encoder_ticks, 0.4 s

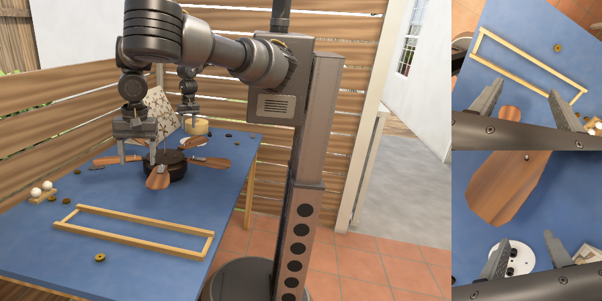R joints 81 59 -105 106 -70 -11 15, 440 -415 917, 0 0 -100, 86 51 0, 52. L joints 114 53 -119 125 -74 6 -101, 425 350 1066, 0 0 -100, 99 15 0, 70. Torso joints 840. Base. Camera 129 1105 1436, 6 -92 -39, -99 -9 6
2970,2722,859,3259,1255,1925,2223,52,3340,2646,691,3476,1210,2113,898,70,840,0,0,2048

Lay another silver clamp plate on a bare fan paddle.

2940,2921,846,3327,1299,1907,2172,52,3339,2645,690,3476,1210,2112,900,70,841,0,0,2048
